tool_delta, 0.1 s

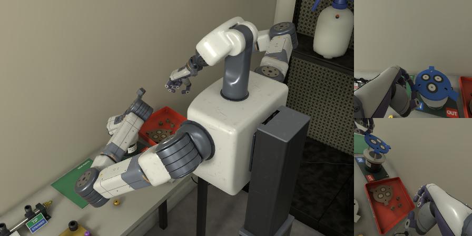R -3 1044 1547, 0 100 0, -97 0 25, 15, tips 17 26 106, 17 68 108, 6 44 74, -10 40 66, -21 39 59. L -228 1059 1294, 5 94 33, 99 0 -15, 6, tips 18 -31 107, 18 -61 109, 7 -45 63, -11 -43 56, -22 -42 51. Base. Camera 1227, -1 61 80, 100 1 0

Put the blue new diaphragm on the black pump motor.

R500500500500500500501t500499500i500501500m500500500r500500500l501500500 L498501502499490501494t500496498i501507497m500500500r500500500l500500500
